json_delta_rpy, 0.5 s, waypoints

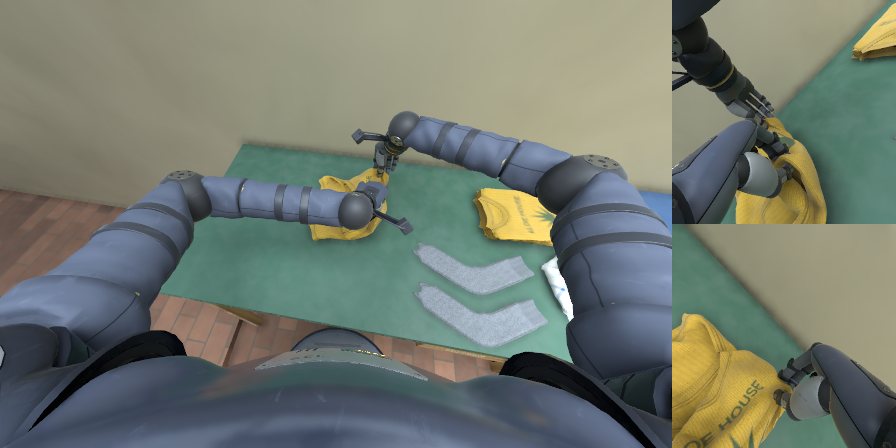R 644 -107 891, -16 -1 -99, 99 7 -16, 0, tips 16 42 123, 22 56 126, 4 55 125, -13 50 122, -28 51 110. L 499 -89 892, 20 -9 -98, -90 38 -22, 0, tips 16 -44 121, 21 -59 125, 4 -59 125, -13 -54 121, -28 -56 109. Base. Head 3 58. Camera 119 3 1414, 53 3 -85, 5 -100 0

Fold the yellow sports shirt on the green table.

{"right": {"position": {"x": -3.1, "y": -26.1, "z": -30.7}, "thumb": {"thumb_x": 1.7, "thumb_y": 16.0, "thumb_z": -6.7}, "index": {"index_x": -1.7, "index_y": -13.0, "index_z": -5.1}, "middle": {"middle_x": 0.4, "middle_y": -4.7, "middle_z": -2.2}, "ring": {"ring_x": 0.0, "ring_y": -0.2, "ring_z": 0.0}, "little": {"little_x": 0.1, "little_y": 0.0, "little_z": 0.0}}, "left": {"position": {"x": -3.9, "y": -26.2, "z": -30.6}, "rotation": {"roll": -0.1, "pitch": 0.0, "yaw": 0.0}, "thumb": {"thumb_x": 1.3, "thumb_y": -10.7, "thumb_z": -4.2}, "index": {"index_x": -0.5, "index_y": 11.0, "index_z": -4.0}, "middle": {"middle_x": 0.4, "middle_y": 4.5, "middle_z": -2.1}, "ring": {"ring_x": 0.0, "ring_y": -0.6, "ring_z": -0.1}, "little": {"little_x": 0.1, "little_y": 0.0, "little_z": 0.0}}, "head": {"pan": -0.2, "tilt": 0.0}}
